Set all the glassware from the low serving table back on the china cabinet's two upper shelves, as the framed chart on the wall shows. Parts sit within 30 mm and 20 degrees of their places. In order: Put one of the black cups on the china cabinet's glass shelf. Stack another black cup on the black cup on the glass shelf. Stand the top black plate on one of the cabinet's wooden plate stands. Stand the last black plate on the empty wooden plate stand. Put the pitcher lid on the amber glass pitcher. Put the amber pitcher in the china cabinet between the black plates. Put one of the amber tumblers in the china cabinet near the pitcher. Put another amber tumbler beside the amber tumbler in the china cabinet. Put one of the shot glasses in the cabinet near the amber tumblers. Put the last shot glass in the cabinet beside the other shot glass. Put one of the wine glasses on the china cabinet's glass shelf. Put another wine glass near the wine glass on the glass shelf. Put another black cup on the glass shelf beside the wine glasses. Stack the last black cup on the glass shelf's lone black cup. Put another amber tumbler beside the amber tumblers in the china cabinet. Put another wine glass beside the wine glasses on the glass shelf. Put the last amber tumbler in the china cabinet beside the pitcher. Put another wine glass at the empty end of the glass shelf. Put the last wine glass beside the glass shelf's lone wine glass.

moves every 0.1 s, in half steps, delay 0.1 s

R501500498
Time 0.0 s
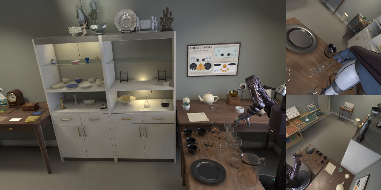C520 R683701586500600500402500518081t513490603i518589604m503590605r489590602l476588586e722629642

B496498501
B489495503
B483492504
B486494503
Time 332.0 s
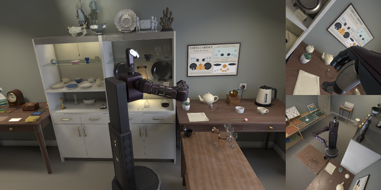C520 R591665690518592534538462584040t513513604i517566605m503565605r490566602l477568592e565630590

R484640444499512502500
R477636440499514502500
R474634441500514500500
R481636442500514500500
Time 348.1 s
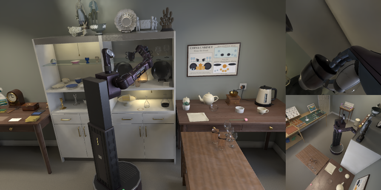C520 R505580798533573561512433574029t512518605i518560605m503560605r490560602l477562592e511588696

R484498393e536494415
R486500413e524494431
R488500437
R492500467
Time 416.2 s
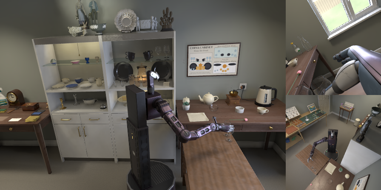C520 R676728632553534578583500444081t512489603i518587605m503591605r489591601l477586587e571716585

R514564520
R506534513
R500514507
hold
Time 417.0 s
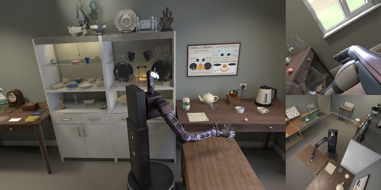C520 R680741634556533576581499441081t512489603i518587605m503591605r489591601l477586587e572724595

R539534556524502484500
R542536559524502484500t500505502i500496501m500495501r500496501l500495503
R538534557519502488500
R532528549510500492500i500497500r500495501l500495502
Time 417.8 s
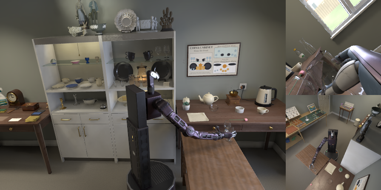C520 R693752652559510580581500441071t512498605i517579607m504583605r489583602l477575592e586727620

R499500502t500498500m500495500r500495500
Rm500495500r500495500l500496500
R499498502m500495500r500495500l500495500
Rt500498500m500495500r500495500l500494500
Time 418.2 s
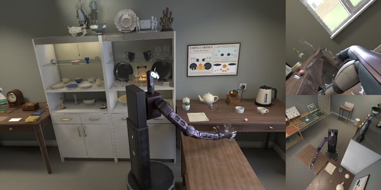C520 R693752653559511580581500441073t512497605i518587605m504577605r489577602l477570592e587726622

Rm500495500r500495500l500495500
Rm500495500r500495500l500495500
Rt500499500m500495500r500495500l500495500
Rt500499500m500495500r500495500l500495500
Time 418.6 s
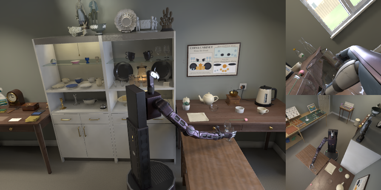C520 R693752653559511580581500441072t512495605i518587605m504572605r489571602l477563592e587726622

Rt500506501i500497501m500499499r500504500l500512500
Rt501522503i500490503m500496499l500515500
Rt501536501i500483503m500492498
R497484501t501533499i500483502m500489498
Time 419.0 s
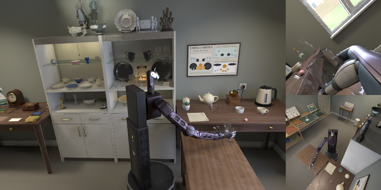C520 R693752653559511580581500441063t513501606i518581607m503572605r489573602l477573592e587726622

R498460499m500485497
R498424499i499487501m501483497r500499500
R497396501
R497376501501500498500
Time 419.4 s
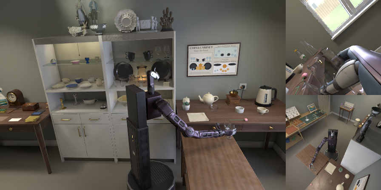C520 R693743652559511580581500441058t512505606i518578607m503573605r489574602l477575592e585727618

R497372501
R493370500e507480469
R488368500e512474468
R470372503501498498500e507476465
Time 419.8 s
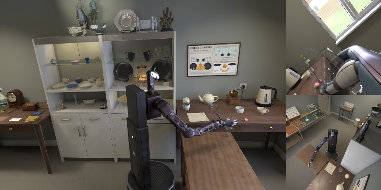C520 R693718652559511580581500441058t512505606i517578607m503573605r489573602l477575592e584725613

R445374507501496498500
R422378510501494498500
R412380511500492500500
R412378511500492500500e501466454
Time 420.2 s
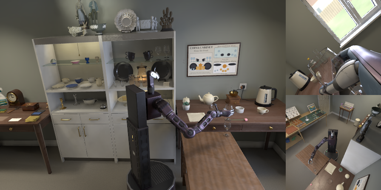C520 R682693653557510581582501442058t512505606i517578607m503573605r489573602l477575592e584722606

R420374513500490500500
R431366511501490498500
R441360509501490498500
R442360508500492500500e543418486
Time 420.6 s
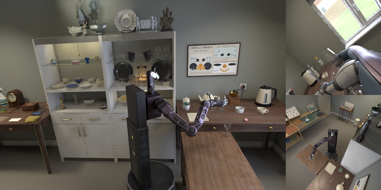C520 R667668655553510584585501447058t512505606i517578607m503573605r489573602l477575592e587714599

R434364510498492499500e537406477
R419372511498492499500e522388459
R406382510498492499500e504378446
R390402509500494500500e484382440
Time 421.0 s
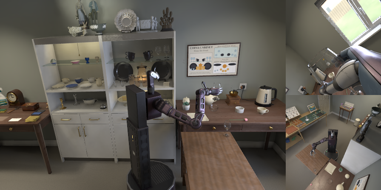C520 R653642657549510587587500451058t512505606i517578607m503573605r489573602l477575592e594695595

R375422512501494498500e472394444
R375448515501494498500e471412455
R394466514500494500500
R413478514e461434463
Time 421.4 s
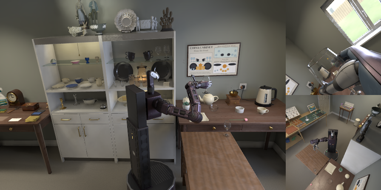C520 R629628659546510588589500454058t512505606i517578607m503573605r489573602l477575592e591674585

R426484512500496500500e454434464
R435486508500496500500e456444469
R455490506e470466480
R476494505e483482490
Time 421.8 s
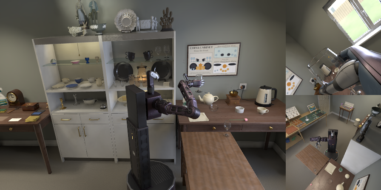C520 R615626660545510589589500455058t512505606i517578607m503573605r489573602l477575592e584662579

Re491494495
hold
hold
hold
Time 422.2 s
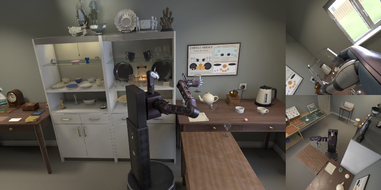C520 R614625661544510589590500456058t512505606i517578607m503573605r489573602l477575592e582659578

R499492502
R499482502e498486499
R498470503e497472498
R498460503e498462499
R498452503e500458500
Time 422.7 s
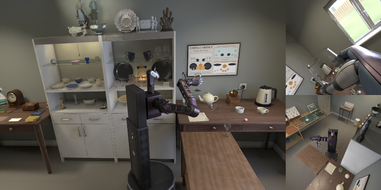C520 R614622660544510589590500456058t512505606i517578607m503573605r489573602l477575592e582656578

R499448502e502456501
R499448502e500454500
R498450503e500454500
R498456503e498458499
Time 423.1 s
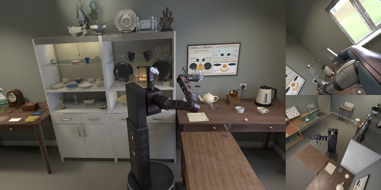C520 R614612660544510589590500456058t512505606i517578607m503573605r489573602l477575592e582647579

R498460503e498462499
R499464502t501525498e498466496
R499458502e498462496
R499458502e498460496
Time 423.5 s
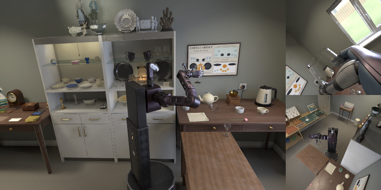C520 R614604661544510589590500456058t512505606i517578607m503573605r489573602l477575592e582639579

R498454503e498456496
R498454503e498454496
R498448503e497452498
R497456501e498460499
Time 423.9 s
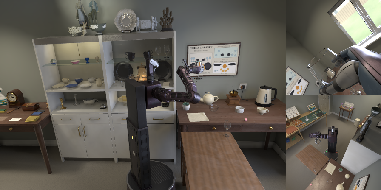C520 R614595661544510589590500456057t512505606i517577607m503572605r489573602l477575592e582630579

R497458501e498462496
R499458502e498458496
R498452503e497452498
R498450503e498454499
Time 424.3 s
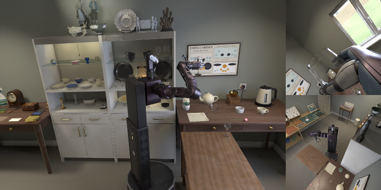C520 R614586660544510589590500456057t512505606i517577607m503572605r489573602l477575592e582621579

R498454503e498458499
R499460502e498462496
R499464502e494462494
R498472503e493468491
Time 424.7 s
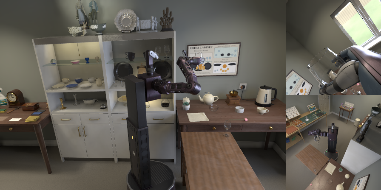C520 R614577661544510589590500456057t512505606i517577607m503572605r489573602l477575592e582612579

R498484503e492480493
Re494494494
hold
hold
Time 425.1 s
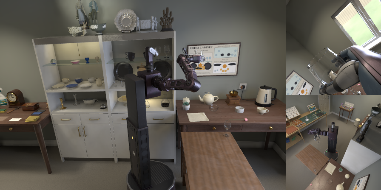C520 R614574661544510589590500456057t512505606i517577607m503572605r489573602l477575592e581608578

hold
hold
Rt502525499m500485498 B499501500
B497504502
B494509504
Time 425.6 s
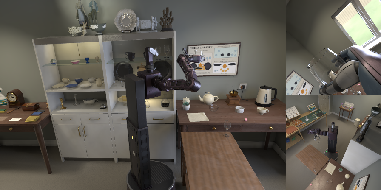C520 R614574660544510589590500456057t512505606i517577607m503572606r489573602l477575592e581608578

R494496506 B491514506
B488518507
B485523509
B482527511
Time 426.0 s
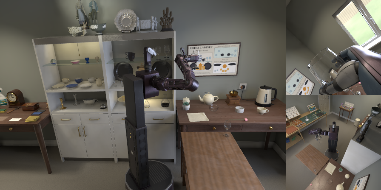C520 R609574666542510590590500457057t512505606i517577607m503572606r489573602l477575592e578607583

B479531513
B476535515
B474539517
B471542518
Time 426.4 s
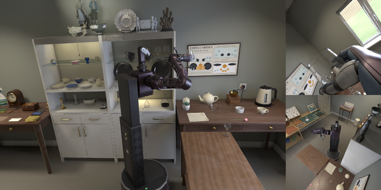C520 R595574678539510592592500461057t512505606i517577607m503572606r489573602l477575592e567608594

B468546519
B466549520
Rt501525498 B465551522
B463554523
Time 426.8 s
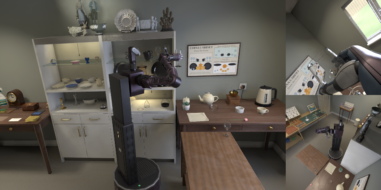C520 R574574694534510594594500466057t512505606i517577607m503572606r489573602l477575592e551608609

B461556524
B460558525
B458560525
B457561526
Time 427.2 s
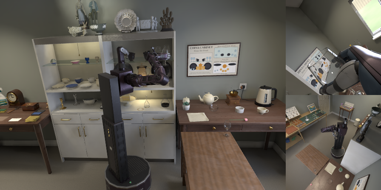C520 R547574714527510596596500473057t512506606i517577607m503572606r489573602l477575592e530608627

B458561526
B457562527
B457562526
B456563526
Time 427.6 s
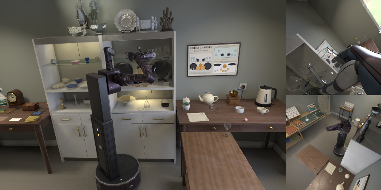C520 R515574732520510598598500480057t512506606i517577607m503572606r489573602l477575592e505608644

Rt500524499 B457562526
B458561526
B459559525
B459558525
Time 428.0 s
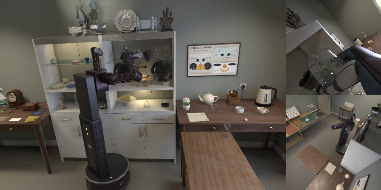C520 R481574749512510599599500488057t511505606i517577607m503572606r489573602l477575592e478608660

B461556524
B463554523
B465551522
B466549521
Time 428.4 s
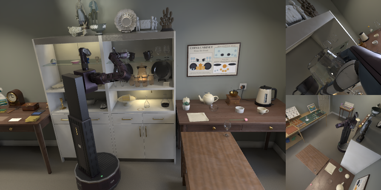C520 R450574761505510599600500495057t511505606i517577607m503572606r489573602l477575592e453608673

B469546519
B471542517
B474538516
B476535515
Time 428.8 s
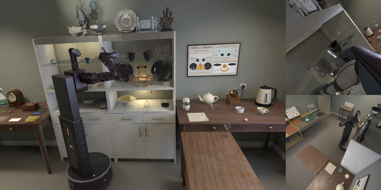C520 R423574770499510600600500501057t511505606i517577607m503572606r489573602l477575592e432608682

B479531513
B482526511
B485522510
B488518508
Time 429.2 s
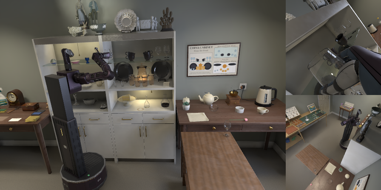C520 R405574775495510599600500505057t511505606i517577607m503572606r489573602l477575592e417608687

B491514505
B494509503
hold
hold
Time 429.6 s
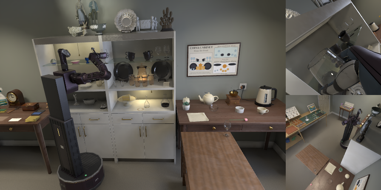C520 R397574777493510599600500507057t511505606i517577607m503572606r489573602l477575592e410608689

Rt502524499m501485498
hold
hold
hold
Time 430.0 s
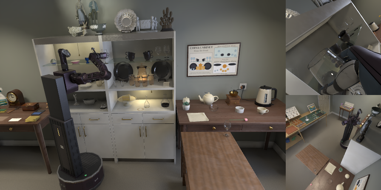C520 R397574777493510599600500507057t511505606i517577607m503572606r489573602l477575592e410608689

hold
hold
hold
hold
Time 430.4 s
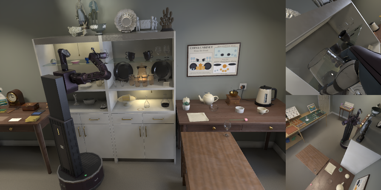C520 R397574777493510599600500507057t511505606i517577607m503572606r489573602l477575592e410608689

hold
R504492500497490501500t503525499i499488501
R512488500495478501500
R516496516496474502500
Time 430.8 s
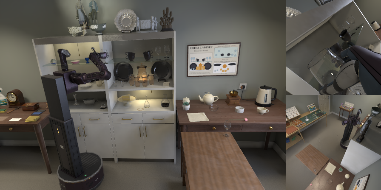C520 R397573777489511599599501511057t512505606i517577607m503572606r489573602l477575592e410608689

R518508541496478502500
R528512579497486501500
R541506608
R549502622
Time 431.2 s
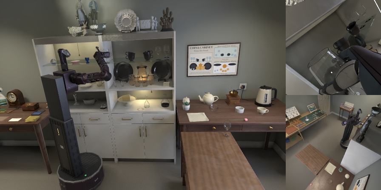C520 R402574787476513596597502524057t513505606i516577607m503572606r489573602l477575592e411610690

R550502620e518486592
R549502617e513488589
R550498616e508490593
R549498617t500525498e503494597
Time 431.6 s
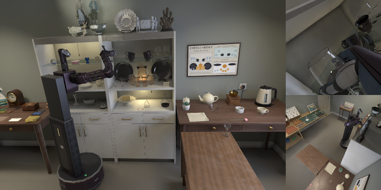C520 R413575811475514596597502525057t513505606i516577607m503572606r489573602l477575592e415607708

R548500619e497494600
R548500619e489490601
R549500617e481488603
R550498616e472486607
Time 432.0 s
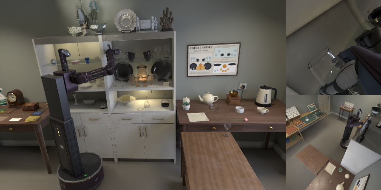C520 R423575834475514596597502525057t512505606i516577607m503572606r489573602l477575592e414606727

R548498612e462484608
R541500601
R532504584
R518514552
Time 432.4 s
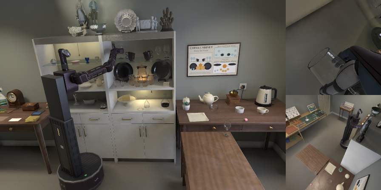C520 R433576856475514596597502525057t512505606i516577607m503572606r489573602l477575592e407603748

R507520523
R501514503
hold
hold
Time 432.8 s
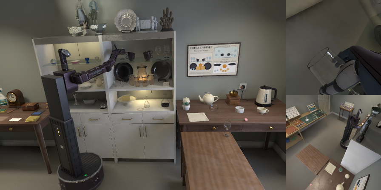C520 R435579861476513596597502524057t512505606i517577607m503572606r489573602l477575592e403604756

hold
Rt500518500i500491501m501489498
R498498499t500506501i500497501m500496500
Rt500499500i500501500m500501500r500501500l500501500
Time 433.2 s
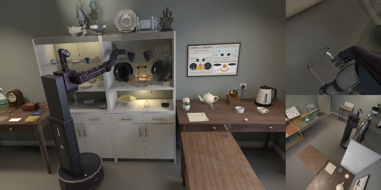C520 R435579861476513596597502524057t512505606i517577607m504572606r489573602l477575592e403604756

Rt500498500i499503500m500503500r500504500l500503499
Rt500497500i499504499m500505500r500506500l500505498
R496496495t500491499i500510497m500517499r500514500l500509496
R501492475t500488497i500511496m500514499l500509496
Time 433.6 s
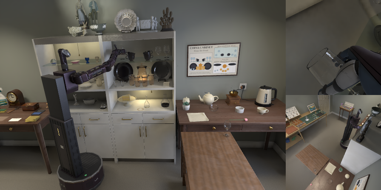C520 R435579861476513596597502524067t512499606i517582606m504576607r489578602l477578590e403604756

R504486449i501506498
R504482419t500497499i500499500m500502499
R495480397e541504406
R474486383i500498501m500499500e540508384
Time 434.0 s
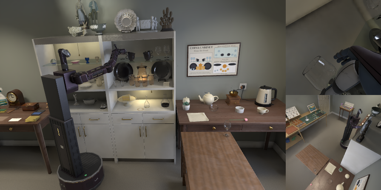C520 R437577850477513596597502523081t512490603i517588604m504588606r489588602l477586587e408605748

R453492375e533512373
R439498371
R436500372
R434500371
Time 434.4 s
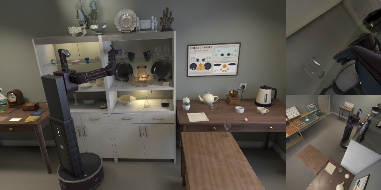C520 R429576825477513597597502523081t512492604i517588605m504588606r489588602l477586587e415607724

R436498372
R437498370
R437498370
R441500379
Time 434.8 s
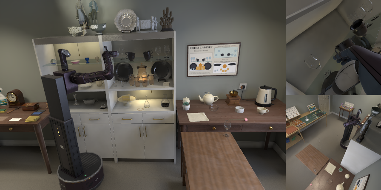C520 R417576799477513597597502523081t512492604i517588605m504588606r489588602l477586587e414610702

R446500394
R458500422
R470498445
R483500474
